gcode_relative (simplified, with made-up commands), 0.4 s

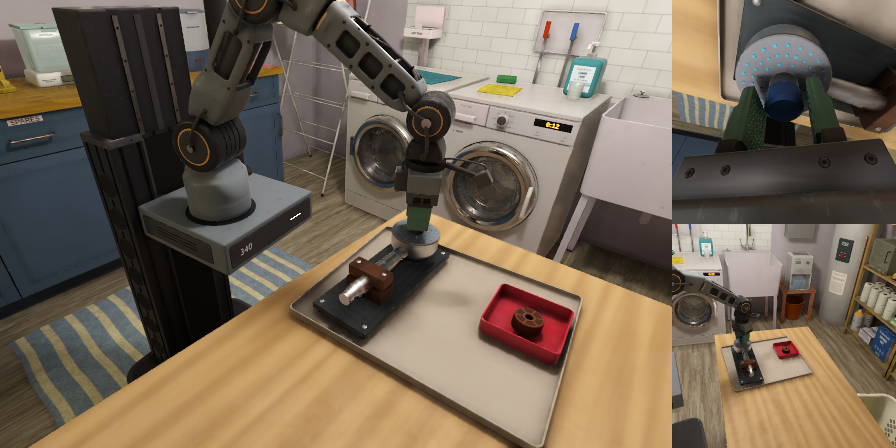R 501 85 107, 1 0 -100, 40 -91 0, 40. Base. Camera 709 -529 468, -46 73 -52, 84 54 2

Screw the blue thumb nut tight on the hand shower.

G91 G1 X0.0 Y0.1 Z-0.5 A0.0 B0.0 C5.0 S38.7
